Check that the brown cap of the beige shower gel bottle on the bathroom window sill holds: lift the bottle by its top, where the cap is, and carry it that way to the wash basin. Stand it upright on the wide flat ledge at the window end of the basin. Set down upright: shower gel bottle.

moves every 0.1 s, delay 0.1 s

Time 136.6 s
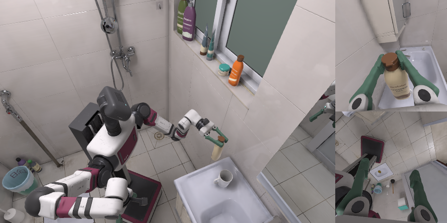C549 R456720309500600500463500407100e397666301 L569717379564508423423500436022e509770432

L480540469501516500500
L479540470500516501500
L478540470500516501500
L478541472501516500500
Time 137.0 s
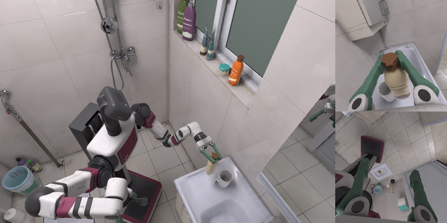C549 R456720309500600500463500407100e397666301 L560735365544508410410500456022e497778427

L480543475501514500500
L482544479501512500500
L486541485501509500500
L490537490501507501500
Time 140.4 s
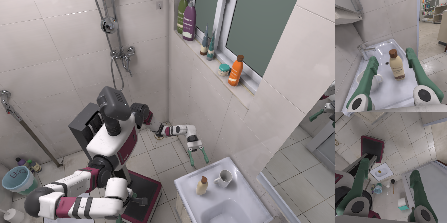C549 R456720309500600500463500407100e397666301 L544754377520509403402500479070e487784455

hold
hold
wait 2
L501500501
L502501501
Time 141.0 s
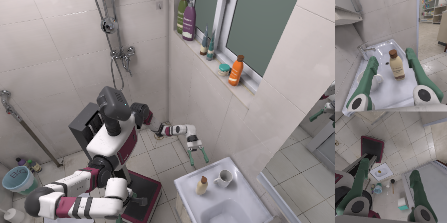C549 R456720309500600500463500407100e397666301 L544754377520509402402500480070e487784456

L502501501
hold
hold
hold
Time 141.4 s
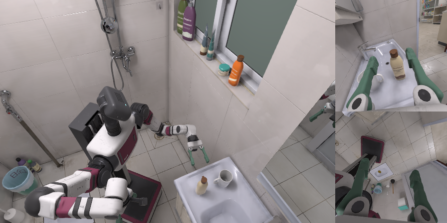C549 R456720309500600500463500407100e397666301 L545755377520509402402500480070e488784456

hold
hold
hold
hold
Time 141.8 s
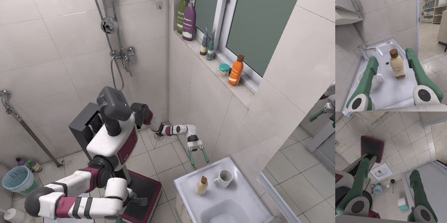C549 R456720309500600500463500407100e397666301 L545755377520509402402500480070e488784456

hold
hold
hold
hold
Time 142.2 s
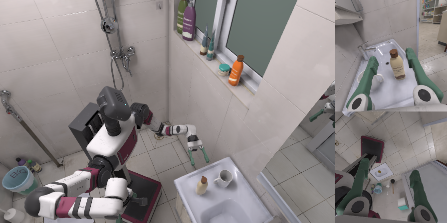C549 R456720309500600500463500407100e397666301 L545755377520509402402500480070e488784456

done
